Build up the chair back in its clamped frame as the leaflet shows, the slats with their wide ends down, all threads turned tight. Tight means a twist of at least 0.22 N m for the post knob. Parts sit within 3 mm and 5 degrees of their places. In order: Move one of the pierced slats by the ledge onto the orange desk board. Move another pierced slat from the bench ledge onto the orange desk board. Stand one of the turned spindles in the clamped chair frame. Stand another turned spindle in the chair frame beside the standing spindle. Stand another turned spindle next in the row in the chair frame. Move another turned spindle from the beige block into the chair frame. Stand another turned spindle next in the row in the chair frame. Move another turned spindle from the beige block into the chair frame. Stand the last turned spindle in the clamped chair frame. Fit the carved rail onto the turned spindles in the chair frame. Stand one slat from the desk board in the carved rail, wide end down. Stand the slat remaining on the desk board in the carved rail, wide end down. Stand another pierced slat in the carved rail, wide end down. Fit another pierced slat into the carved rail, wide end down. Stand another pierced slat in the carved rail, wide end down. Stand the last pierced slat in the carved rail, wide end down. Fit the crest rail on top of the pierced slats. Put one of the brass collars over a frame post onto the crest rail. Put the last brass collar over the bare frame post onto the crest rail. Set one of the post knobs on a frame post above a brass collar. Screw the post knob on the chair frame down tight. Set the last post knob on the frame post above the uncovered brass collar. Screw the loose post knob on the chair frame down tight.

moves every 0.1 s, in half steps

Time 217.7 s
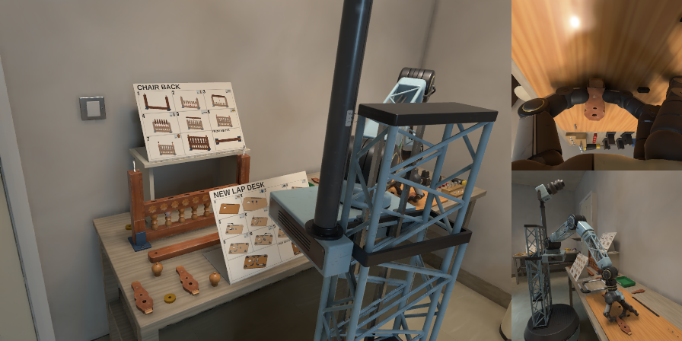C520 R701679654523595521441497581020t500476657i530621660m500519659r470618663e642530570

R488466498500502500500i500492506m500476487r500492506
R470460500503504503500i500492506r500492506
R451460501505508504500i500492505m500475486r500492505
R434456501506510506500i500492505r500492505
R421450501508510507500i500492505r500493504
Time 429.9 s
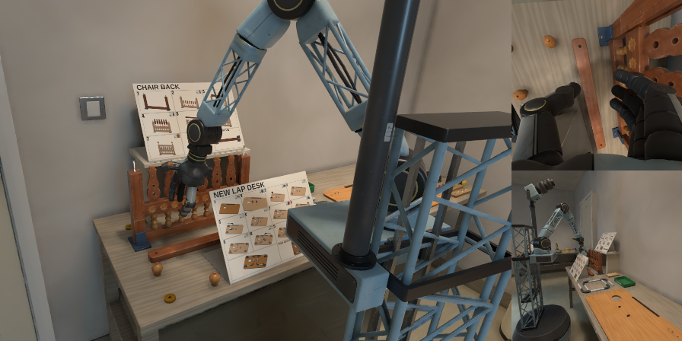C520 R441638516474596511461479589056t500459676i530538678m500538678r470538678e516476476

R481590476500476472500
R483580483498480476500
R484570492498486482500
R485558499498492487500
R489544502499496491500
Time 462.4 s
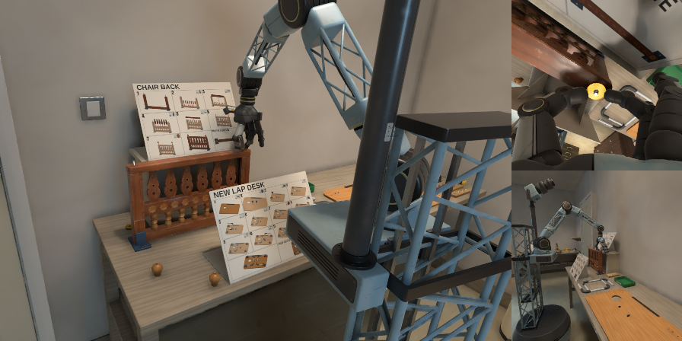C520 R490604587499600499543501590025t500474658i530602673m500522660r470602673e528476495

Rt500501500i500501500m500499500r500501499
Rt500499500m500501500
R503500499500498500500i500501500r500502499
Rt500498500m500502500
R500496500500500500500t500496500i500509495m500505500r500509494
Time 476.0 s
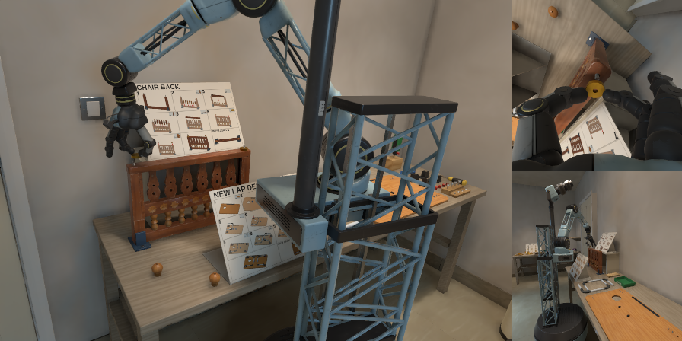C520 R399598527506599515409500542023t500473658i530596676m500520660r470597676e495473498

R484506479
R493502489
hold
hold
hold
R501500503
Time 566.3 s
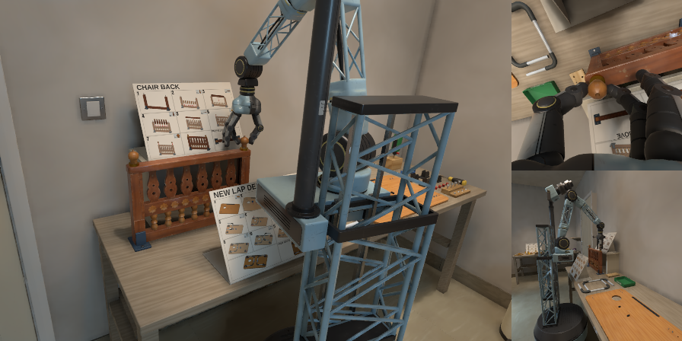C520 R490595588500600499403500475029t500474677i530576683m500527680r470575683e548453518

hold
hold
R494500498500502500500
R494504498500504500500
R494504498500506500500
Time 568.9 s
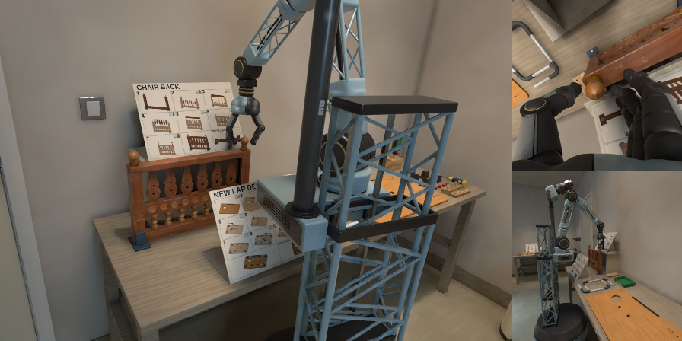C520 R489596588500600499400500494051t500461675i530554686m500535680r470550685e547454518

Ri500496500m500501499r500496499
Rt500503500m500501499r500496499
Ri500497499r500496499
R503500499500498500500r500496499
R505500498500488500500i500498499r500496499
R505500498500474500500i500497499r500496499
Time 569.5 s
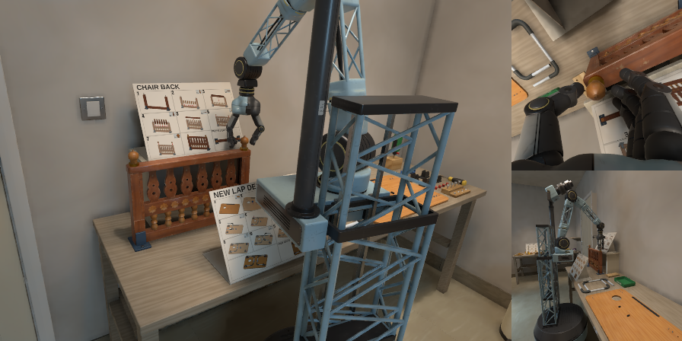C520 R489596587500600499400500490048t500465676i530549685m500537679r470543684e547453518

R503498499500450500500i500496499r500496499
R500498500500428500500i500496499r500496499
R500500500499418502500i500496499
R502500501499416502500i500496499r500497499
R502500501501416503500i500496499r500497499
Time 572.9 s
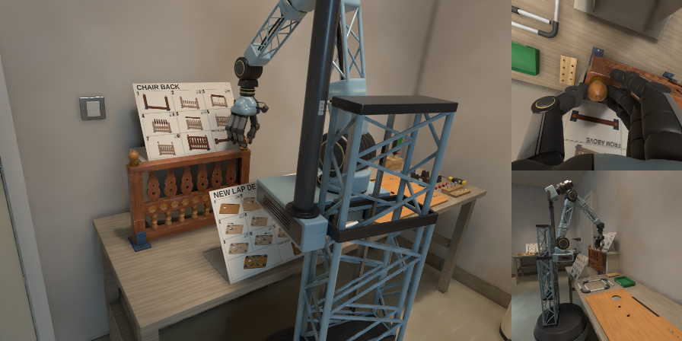C520 R490596587500600499429499430028t500474676i530531678m500526679r470531678e548453519

R499500497501586498500
R499500497500584500500
R498500499500584500500
R498500499501584498500
R498500499501584498500
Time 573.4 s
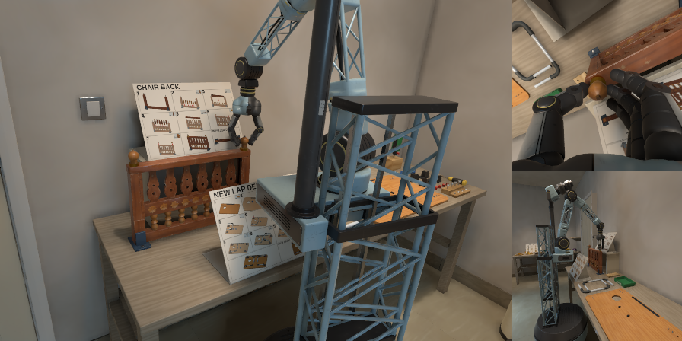C520 R490596587500600499400500502028t500475676i530531678m500526679r470531678e547453518

R498500499500584500500
R497500501498584499500
R497500501499584497500
R499500502501584498500
R499500502501584498500
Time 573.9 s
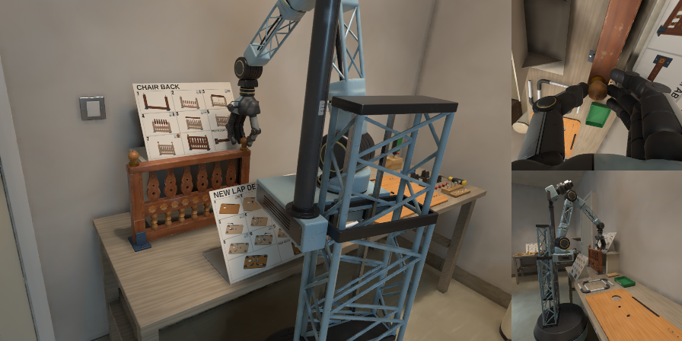C520 R490596587500600499431500572028t500475677i530531678m500526679r470531678e546453517

R499500502501584498500
R499500502499582497500
R501500503498582499500
R501500503500584500500
R501500503501584498500e490500492
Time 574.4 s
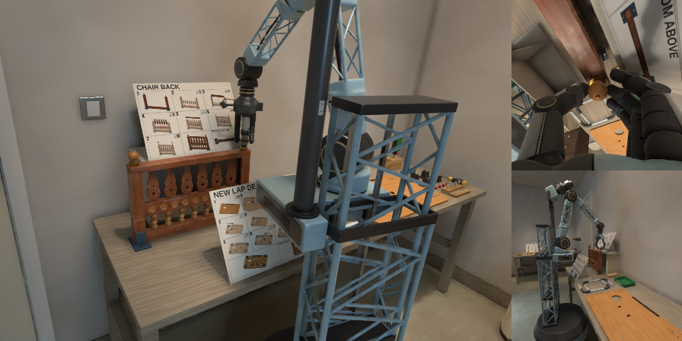C520 R490596587500600499503501600028t500475677i530531678m500526679r470531678e545453516

R501500503499584497500
R504500501499584497500
R504500501500584500500
R504500501500582500500
R504500501499582497500
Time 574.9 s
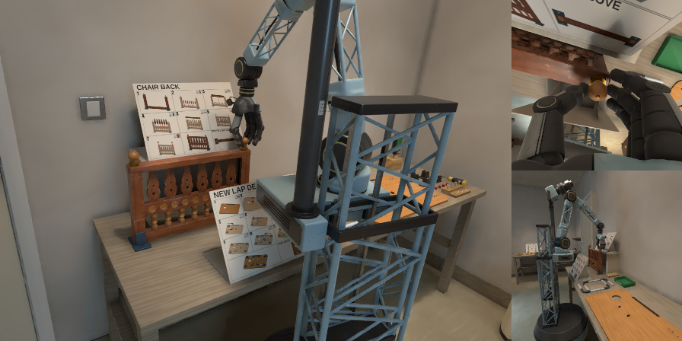C520 R489596587499600500573501568028t500475677i530531678m500526679r470531678e543454514

R504500499499584497500
R504500499499584497500
R504500499498584499500
R504500499499584497500
R505500498501584498500
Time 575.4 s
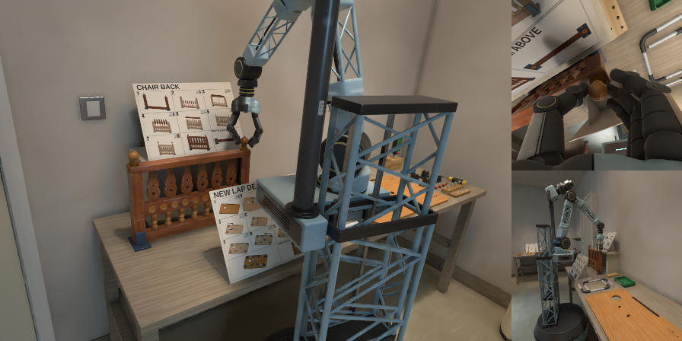C520 R489596588500600499600500496028t500475677i530531678m500526679r470531678e541454514

R505500498501582498500e489500490
R505500498498576499500
R503500497498548499500
hold
R504500495
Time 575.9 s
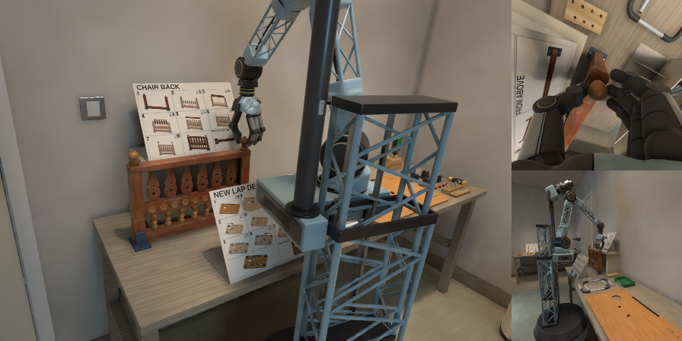C520 R489596588499600499584500446028t500475677i530531678m500526679r470531678e540454512

R504500495499500497500
hold
hold
Rt500489500m500509500
Rt500484499m500511500
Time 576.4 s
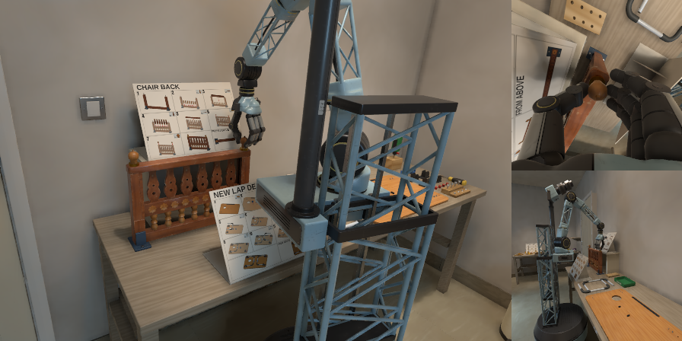C520 R489596588500600499584500446029t500474677i530531678m500526679r470531678e539454512

Rt500486498
Rt500487498m500509500
Rt500499500m500502500
Rt500505500m500500499
Rt500507501
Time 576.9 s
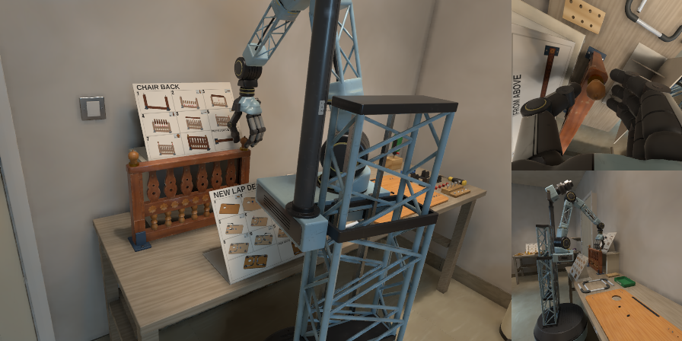C520 R490596587500600499584499446053t500461676i530531678m500537679r470531678e539454512

Rt500506500
hold
hold
hold
R500500500501476503500
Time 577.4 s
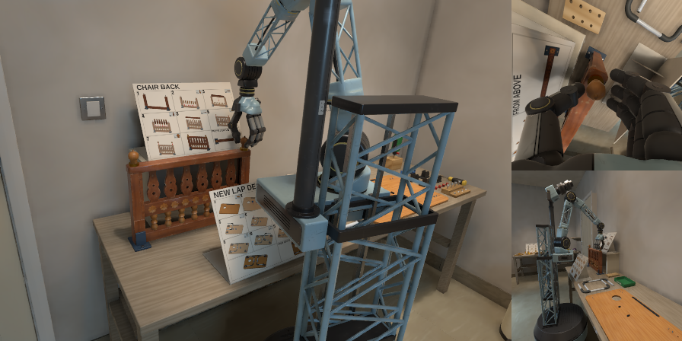C520 R490596587500600499585499448047t500467676i530531678m500537678r470531678e539454512

R498500499501452503500
R500500500500432500500
R500500500500420500500
R500500500499416502500
R502500501499416502500
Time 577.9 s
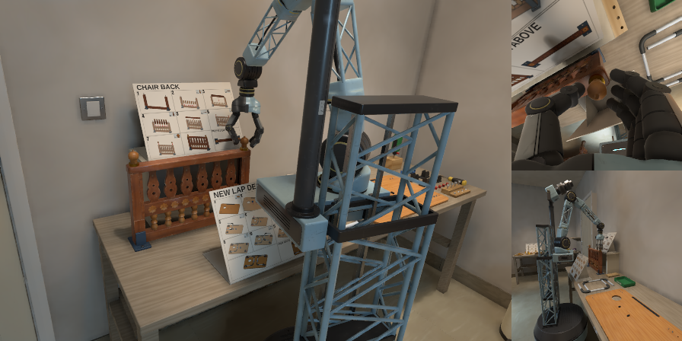C520 R490596587500600499599500515046t500467676i530531678m500537678r470531678e541454513

R500500500501418503500
R498500499501418503500
R503500499499418502500
R502500501500418500500
R499500502500418500500
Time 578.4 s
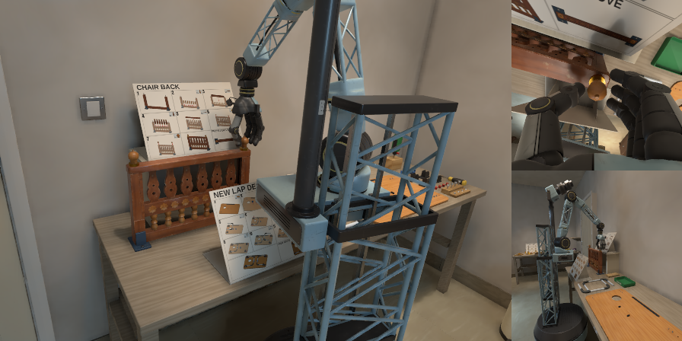C520 R490596587500600499560500580046t500467676i530531678m500537678r470531678e543453515

R500498500499418502500
R500500500499418502500
R500500500501418503500
R500500500501418503500
R502498501499418502500
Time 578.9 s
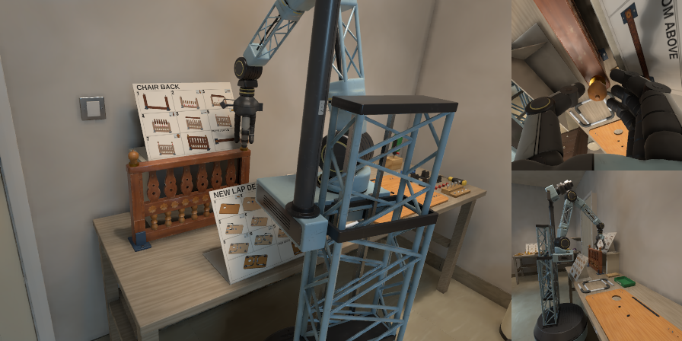C520 R490596587500600499486501599046t500467676i530531678m500537678r470531678e545453516

R502500501500418500500
R500500500500418500500
R501500498499418502500
R500500500499418502500
R500500500499418502500
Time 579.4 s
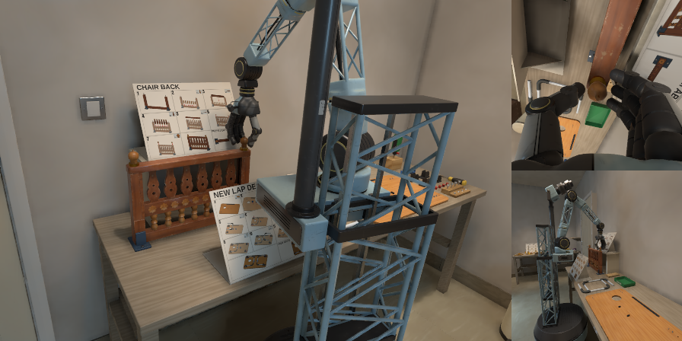C520 R490596587500600499420501561046t500467676i530531678m500537678r470531678e546453517

R500498500499418502500
R500498500502418501500
R500500500502418501500
R500500500499418502500
R500500500499418502500
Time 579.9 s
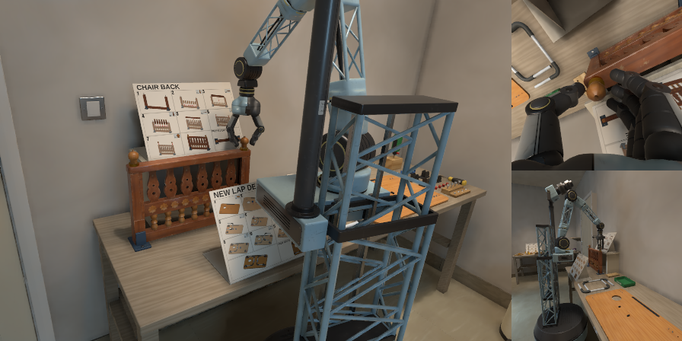C520 R490596587500600499401500487046t500467676i530531678m500537678r470531678e547453518

R502500501499418502500
R500500500500418500500
R499500502502418501500
R502500501501418503500
R501498498499418502500
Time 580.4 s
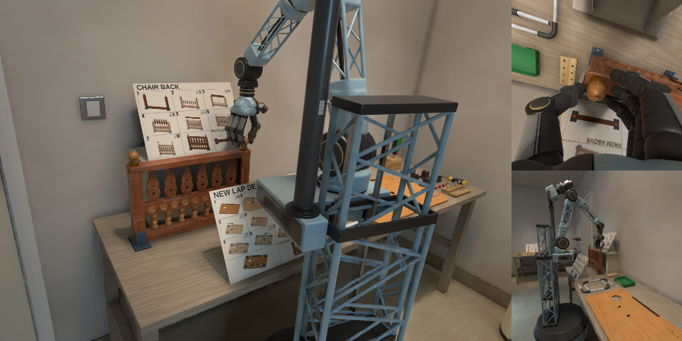C520 R490596587500600499439499421046t500467676i530531678m500537678r470531678e549453519

R500500500500418500500
R499500502500418500500
R500500500499418502500
R502500501499416502500
R500500500500430500500
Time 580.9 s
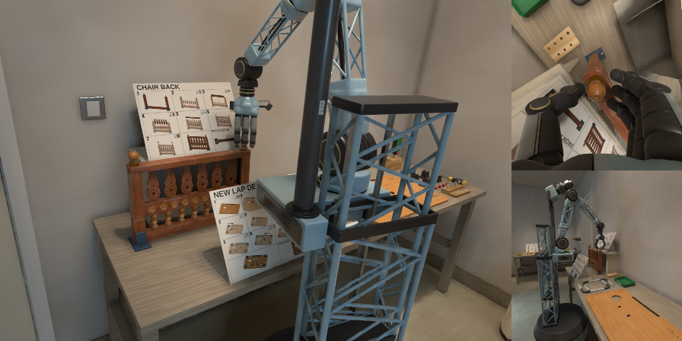C520 R490596587500600499512499401046t500467676i530531678m500537678r470531678e550453521

R500500500500464500500
R500500500500490500500
hold
hold
Rt500509500m500490500
hold
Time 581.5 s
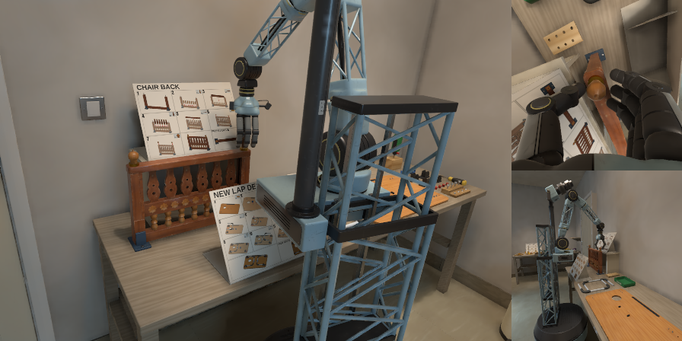C520 R490596587500600499521499402039t500470676i530531678m500533678r470531678e550453521

Rm500490500
Rt500508500m500490500
Rt500510499
Rt500513498m500489499
Rt500515497m500488498
Rt500516495m500486497
Rt500517493m500484495
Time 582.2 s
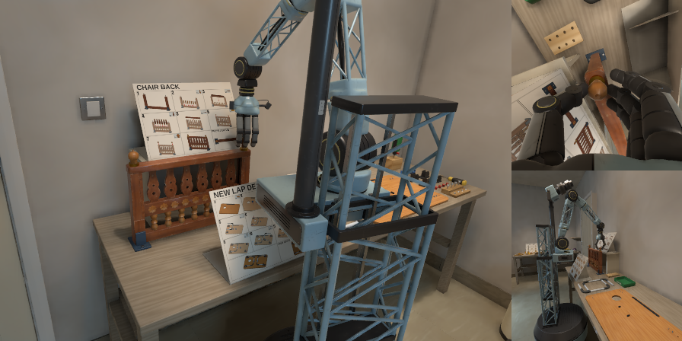C520 R489596588500600499521499402029t500474677i530531678m500527680r470531678e550453521

Rt500517491
hold
hold
R501500496500534500500e496500488
R501500496500570500500
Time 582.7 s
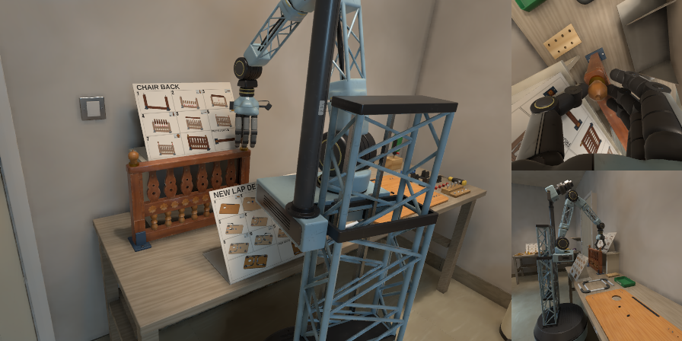C520 R490596588500600499504499400029t500474675i530531678m500526680r470531678e549454521

R502498494501584498500
R501498496501584498500
R499498496501584498500
R499498496501584498500
R499498496501584498500
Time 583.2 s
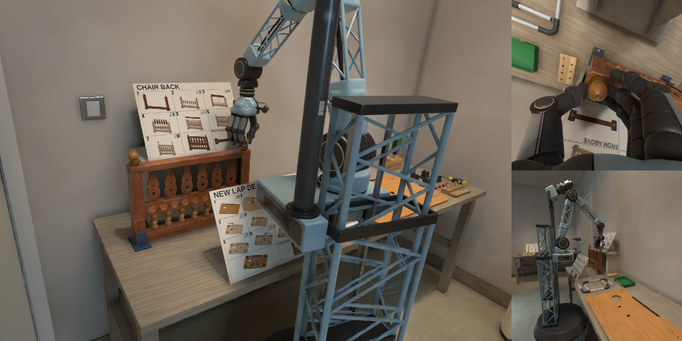C520 R490596588500600499433499426029t500474675i530531678m500526680r470531678e548454519

R499498496501584498500
R499498496501584498500
R499498496501584498500
R499498497501584498500
R497498497501584498500
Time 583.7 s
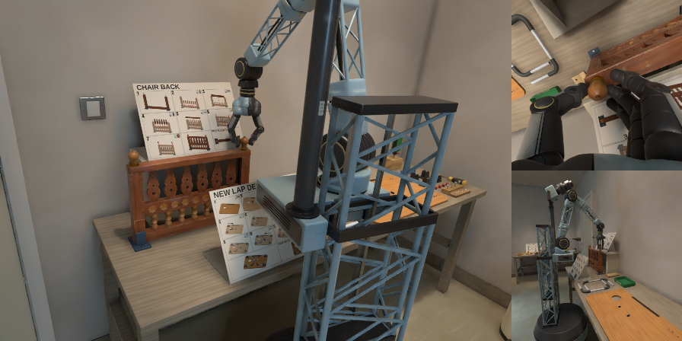C520 R490596587500600499400500495029t500474675i530531678m500526680r470531678e547454518

R497498497501584498500
R497498497501586498500
R496498499501586498500
R498498499498584499500
R498498499498584499500
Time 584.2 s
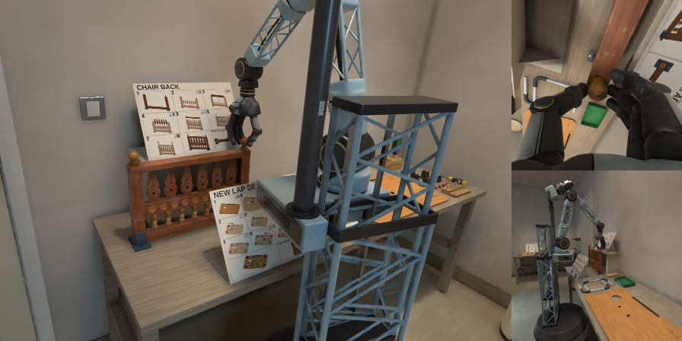C520 R490596587499600499426500568029t500475675i530531678m500527680r470531678e547454517

R498498499499584497500
R498496499501584498500e488500491
R497496501501584498500
R497496501499584497500
R499496502499584497500
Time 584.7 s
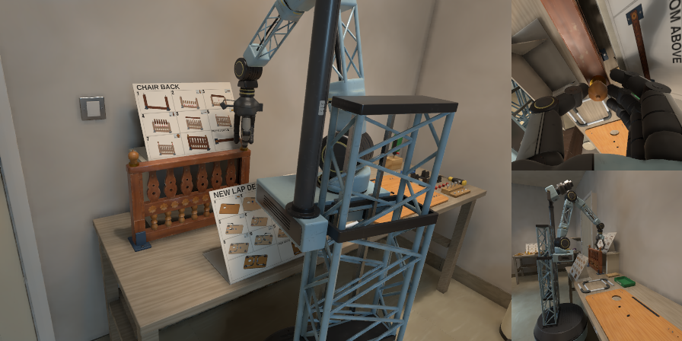C520 R490596587500600499496501600029t500475675i530531678m500527680r470531678e544454516

R499496502498582499500
R499496502500582500500
R501496503501584498500
R502496501499584497500
R502498501498584499500
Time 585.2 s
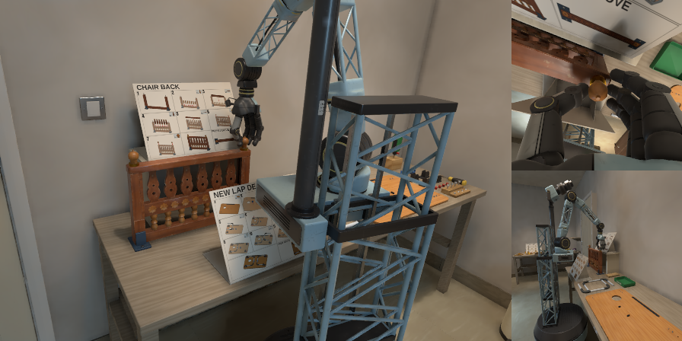C520 R489596587500600500568500573029t500475675i530531678m500527680r470531678e543454515

R502496501498582499500
R504496501498582499500
R504498501500584500500
R504496499501584498500
R503496499499582497500
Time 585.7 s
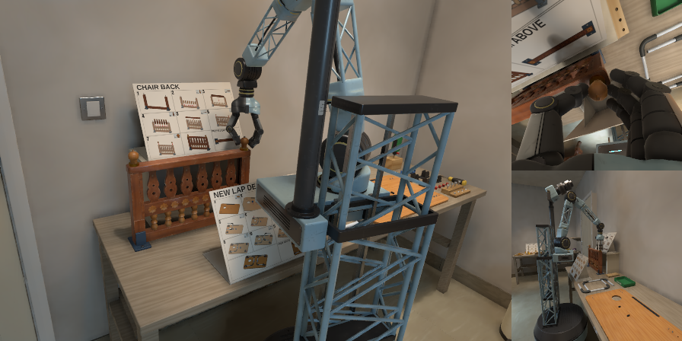C520 R489596587500600500600500504029t500475675i530531678m500527680r470531678e541454514

R504498499498582499500
R504496499500584500500
R505496498500578500500e491500488
R505498498498548499500
hold
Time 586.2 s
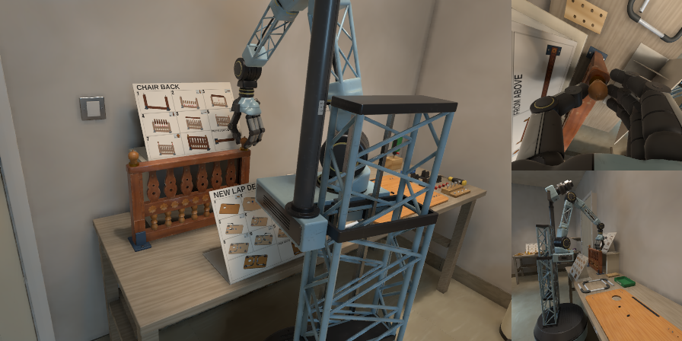C520 R489596588500600499584500446028t500475675i530531678m500527680r470531678e539454512

R505496498500502500500
hold
hold
Rt500492500m500510500
Rt500487500m500511500
Rt500484499
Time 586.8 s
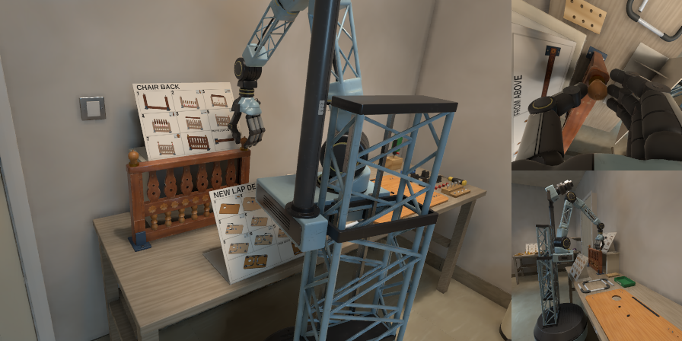C520 R489596587500600499584500446038t500470675i530531678m500532680r470531678e539454512

Rt500487499m500508500
Rt500499500m500502499
Rt500505501m500499499
Rt500507502
Rt500505501m500499499
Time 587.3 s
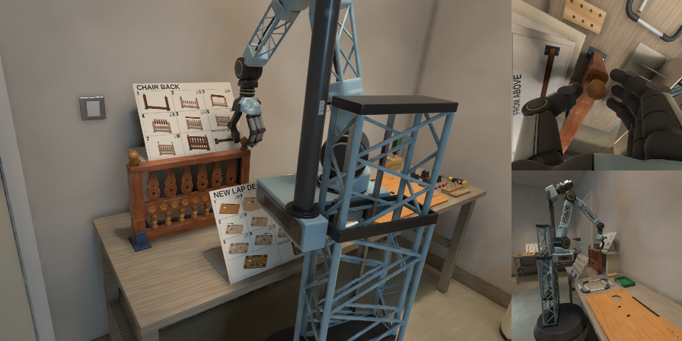C520 R490596587500600499584500446049t500464675i530531678m500537679r470531678e539454512

hold
hold
R501502498500476500500
R501502498500452500500
R500500500500432500500
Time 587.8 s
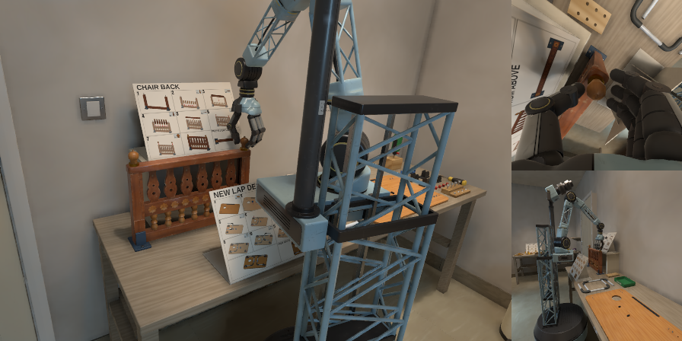C520 R490596587500600499592500462046t500467676i530531678m500536678r470531678e539454512

R500500500499420502500
R502500501501416503500
R502498501501416503500
R500498500499418502500
R500500500499418502500
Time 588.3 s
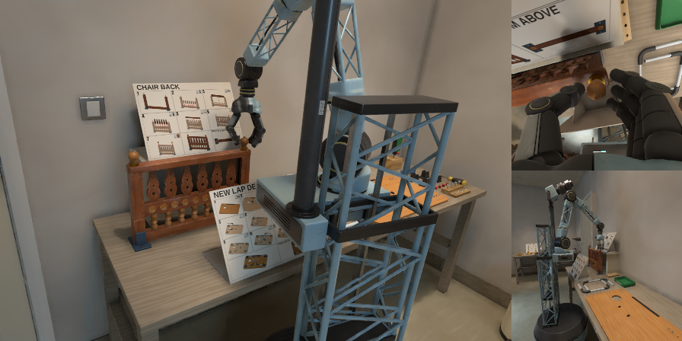C520 R490596587500600499593500537046t500467676i530531678m500536678r470531678e542454514

R500500500499418502500
R501500498501418503500
R500500500502418501500
R502500501500418500500
R500500500499418502500
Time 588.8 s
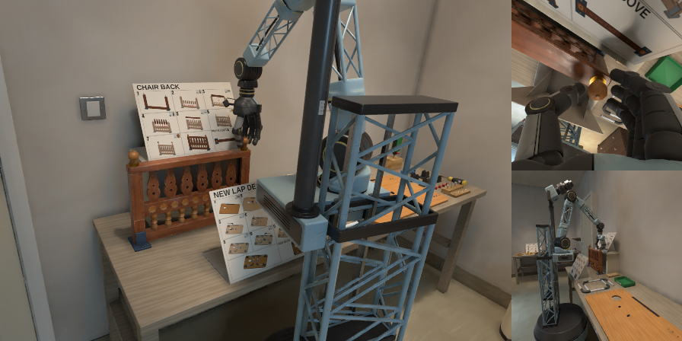C520 R490596587500600499539500592046t500467676i530531678m500536678r470531678e543453515

R500500500499418502500
R500498500499418502500
R500500500499418502500
R502500501501418503500
R502500501502418501500
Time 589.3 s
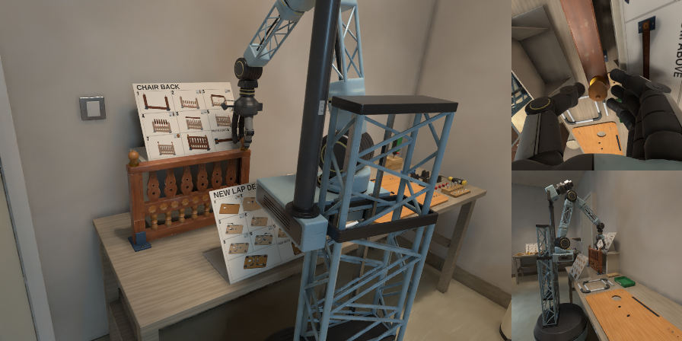C520 R490596587500600499463501593046t500467676i530531678m500536678r470531678e545453516

R500498500500418500500
R498500499499418502500
R500500500499418502500
R502500501500418500500
R500500500500418500500
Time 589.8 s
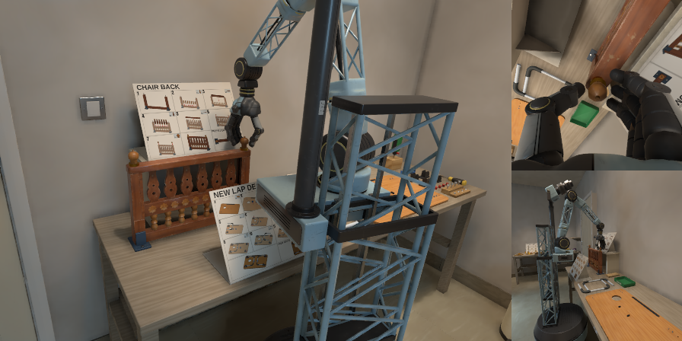C520 R490596587500600499408501540046t500467676i530531678m500536678r470531678e546453518

R500500500499418502500
R500498500501418503500
R500498500501418503500
R500500500499418502500
R500500500500418500500
